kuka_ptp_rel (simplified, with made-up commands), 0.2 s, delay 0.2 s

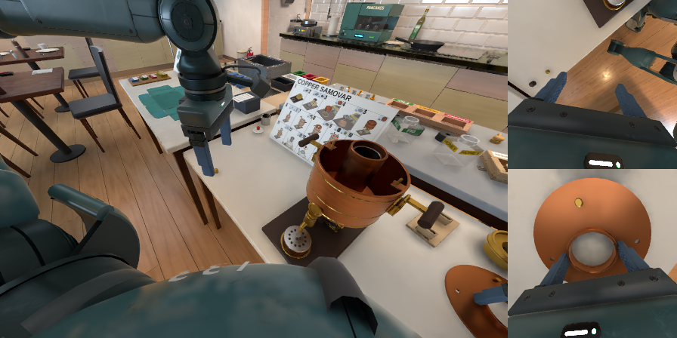R joints 93 88 -116 103 -95 68 28, 352 -478 20, 0 0 -100, -19 -98 0, 87. L joints 143 52 -121 125 123 -84 -18, 330 200 282, 0 0 -100, -99 -15 0, 90. Torso joints 315. Base. Head 22 45. Camera 105 30 506, 66 26 -70, 37 -93 0

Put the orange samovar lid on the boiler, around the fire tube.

R: PTP_REL {A1 2.88, A2 1.61, A3 4.72, A4 2.10, A5 1.63, A6 7.59, A7 1.55}
R: GRIP(75.2)
L: PTP_REL {A1 -0.04, A2 -0.09, A3 0.01, A4 -0.04, A5 0.01, A6 0.03, A7 0.03}
